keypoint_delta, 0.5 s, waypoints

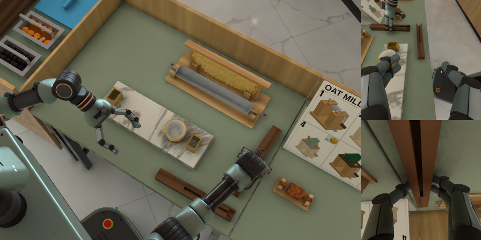R 264 1343 434, 26 90 36, -81 0 59, 36, tips 0 -27 146, 12 26 147, -12 26 147. L -169 1169 454, 65 62 -43, -58 4 -82, 86, tips 0 52 145, 12 -51 147, -12 -50 147. Base. Camera 1365, 0 92 40, 100 0 0

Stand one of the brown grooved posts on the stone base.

R501491500486500510514500490t500528488i500478492m500477492 L500500500498500497503500504t500500500i500500500m500500500 B500500500
